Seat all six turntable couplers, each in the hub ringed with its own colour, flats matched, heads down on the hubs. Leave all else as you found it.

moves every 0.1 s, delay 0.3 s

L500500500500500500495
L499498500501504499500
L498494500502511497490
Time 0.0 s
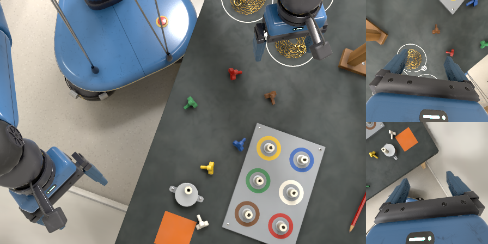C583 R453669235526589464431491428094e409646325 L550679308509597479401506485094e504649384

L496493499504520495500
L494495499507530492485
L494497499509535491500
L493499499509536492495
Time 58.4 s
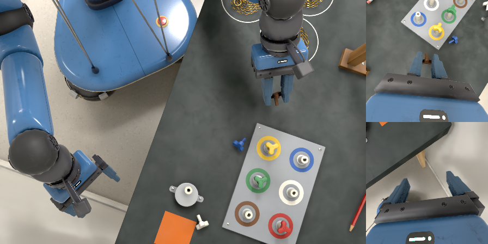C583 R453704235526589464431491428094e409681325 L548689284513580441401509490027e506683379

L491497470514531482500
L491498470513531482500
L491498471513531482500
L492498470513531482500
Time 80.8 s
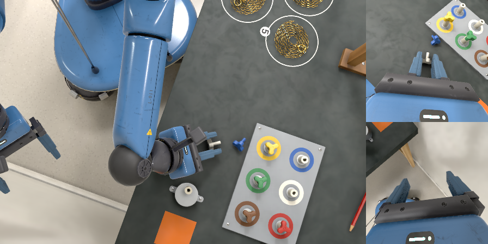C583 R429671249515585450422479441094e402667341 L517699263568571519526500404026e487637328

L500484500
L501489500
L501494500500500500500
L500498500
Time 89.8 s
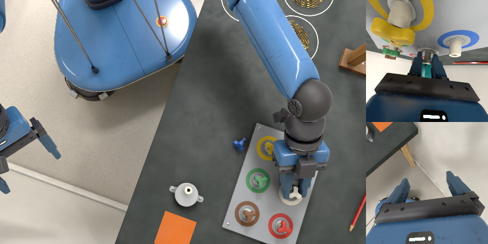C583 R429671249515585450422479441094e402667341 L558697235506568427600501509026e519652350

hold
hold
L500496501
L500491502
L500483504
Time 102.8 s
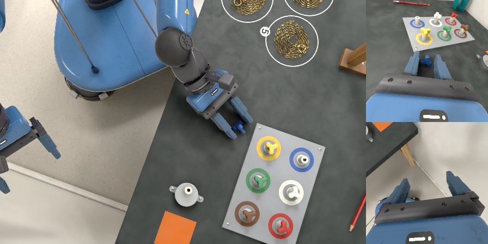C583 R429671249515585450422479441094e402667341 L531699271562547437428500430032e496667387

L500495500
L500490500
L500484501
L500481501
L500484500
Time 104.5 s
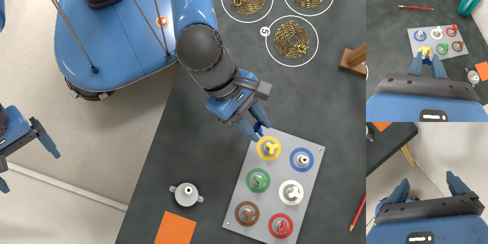C583 R429671249515585450422479441094e402667341 L540681266553569450434497425026e500664371

L527474487518494523500
L522478490514495519500
L520481490513495517500
L517484491511496514500
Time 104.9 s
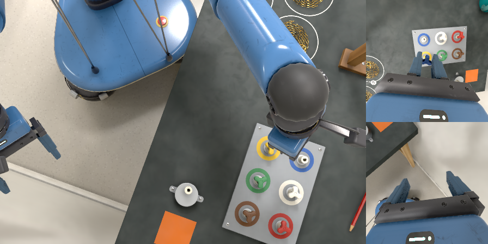C583 R429671249515585450422479441094e402667341 L553668259523595480443496418026e516646339

L513488493509497511500
L510492495507497509500
L507494497504498506500
hold
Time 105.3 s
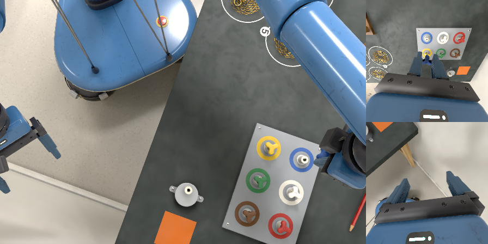C583 R429671249515585450422479441094e402667341 L563660254498600500450499414026e531622324

hold
hold
R500501500 L499501500
R500506500e500507501 L500506500e500507500
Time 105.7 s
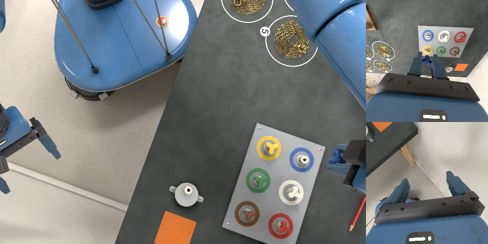C583 R429671249515585450422479441094e402667341 L566658253488599507452500412026e536607319

R500513501e500514501 L500513500e500514500
R500519501e500519501 L500520500e500519500
R500523500e499520503 L500524500e500521500
R500524500e499520503 L500524500e500521500
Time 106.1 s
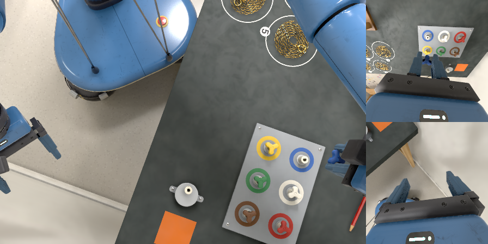C583 R429672249515585450422479441094e401668341 L565658253488599507452500412026e536609319

R500521500e500520501 L500521500e500520500
R500519500e500520500 L500518500e500520500
R500518500e500520500 L500518500e500520500
R500519500e500520500 L500519500e500520500
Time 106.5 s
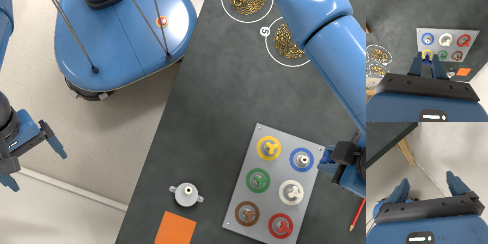C583 R429682249515586450422479441094e401676342 L566669253488599507452500412026e536618320

R500520500e500520501 L500521500e500520500
R500519500e500520500 L500520500e500520500
R500518500e500520500 L500518500e500520500
R500519500e500520500 L500518500e500520500
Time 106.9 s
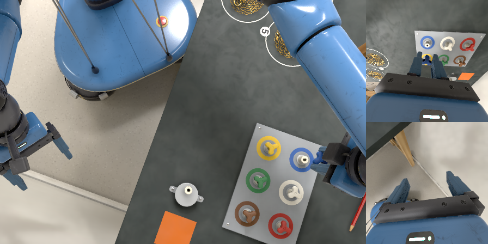C583 R429691249515585450422479441094e401685342 L566677253488599507452500412026e536626320

R500518500e500520500 L500518500e500520500
R500514500e501520497 L500514500e500519500
R500507500e501514497 L500507500e500513500
hold
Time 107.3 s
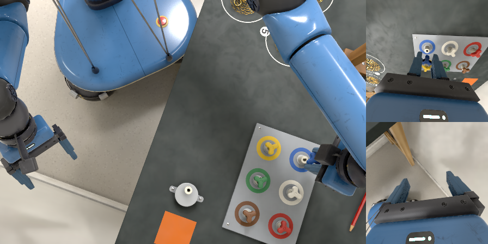C583 R429700249515585450422479441094e401694342 L566686253488599507452500412026e536635320

hold
hold
hold
hold
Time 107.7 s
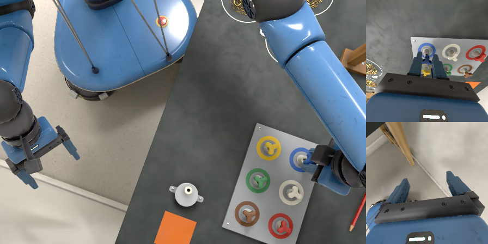C583 R429704249515585450422479441094e402700341 L566690252488599507452500412026e536640319

hold
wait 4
L499501501
L499503501
L499503501
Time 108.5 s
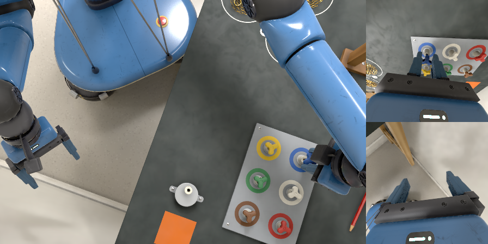C583 R429704249515585450422479441094e402700341 L566690253488599507452500412026e536640319

L499503501
L500503500
L500503500500500500490
L500503500500500500490
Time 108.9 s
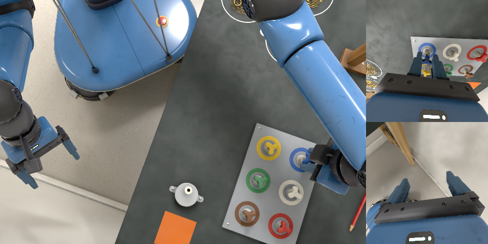C583 R429704249515585450422479441094e402700341 L565691253488599507452500412026e536641320

L500504501500500500490
hold
hold
hold
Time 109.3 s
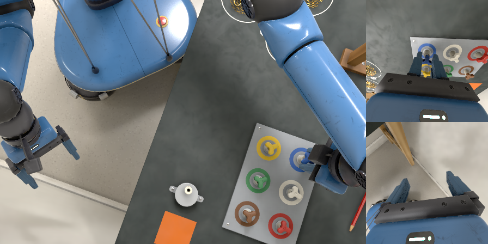C583 R429704249515585450422479441094e402700341 L565692253488599507452500412026e536641320

L500501500
hold
hold
L500503500
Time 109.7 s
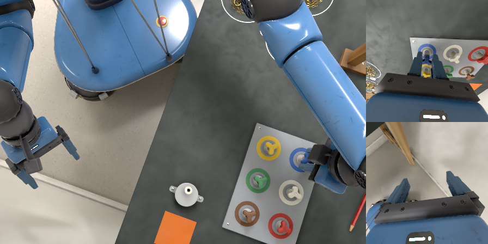C583 R429704249515585450422479441094e402700341 L565693253488599507452500412026e536642320

L500506501
L500509501
L500510501
R500500500 L500510500
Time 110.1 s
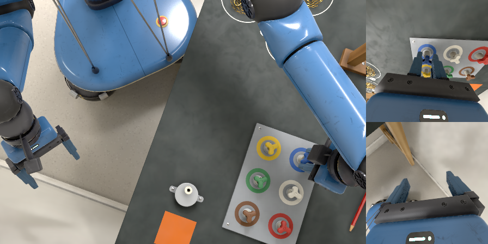C583 R429704249515585450422479441094e402700341 L565693253488599507452500412026e536641320

L500511500
L500512500
L500510501
hold
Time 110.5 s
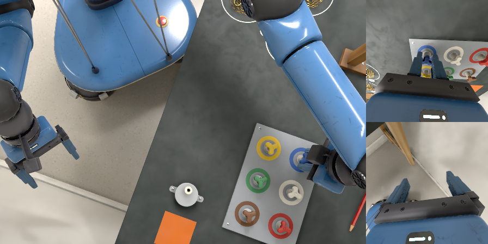C583 R428703249515585450422479441094e402699341 L565695253488599507452500412026e536641320

hold
L500503501
L500500501
L500499500
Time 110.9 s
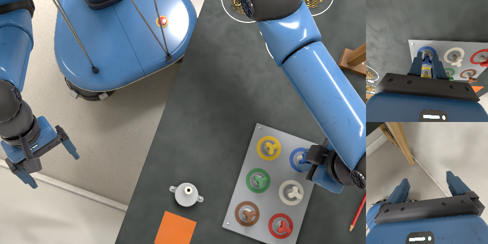C583 R428704249515585450422479441094e402700341 L565696253488599506452500412026e536642320

L500499500500500500515
hold
hold
hold
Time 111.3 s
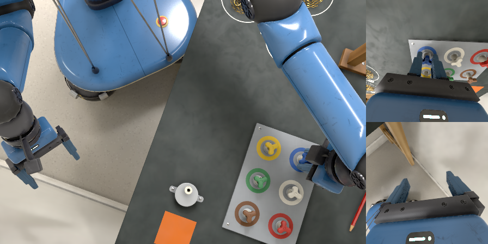C583 R429704249515586450422479441094e402700341 L565696253488599507452500412026e536642320

hold
hold
L500499501
L500495501
L500491500
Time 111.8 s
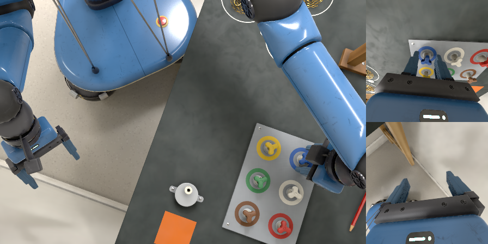C583 R429704249515585450422479441094e402700341 L565696253488599507452500412041e536642320

L500483500
L499476500
L499478500
L500484500
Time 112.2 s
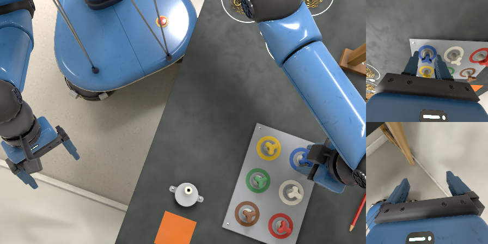C583 R429704249515585450422479441094e402700341 L565694253488599507452500412041e536642320

L500492500
L500497500
hold
hold
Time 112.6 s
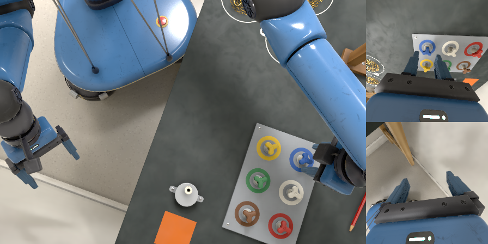C583 R429704249515585450422479441094e402700341 L565685253488599507452500412041e536640319

hold
hold
hold
hold
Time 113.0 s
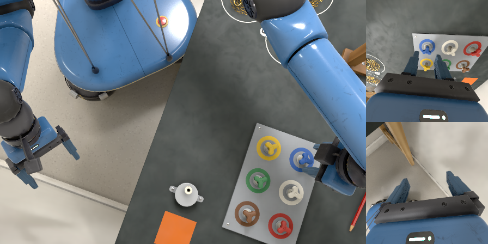C583 R429704249515585450422479441094e402700341 L565685253488599507452500412041e536640319

hold
hold
hold
hold
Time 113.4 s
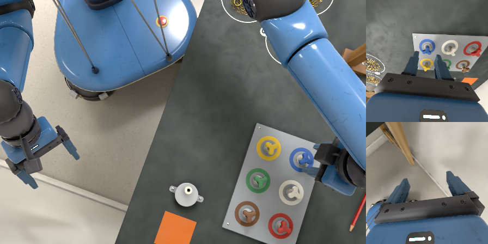C583 R429704249515585450422479441094e402700341 L565685253488599507452500412041e536640319

done
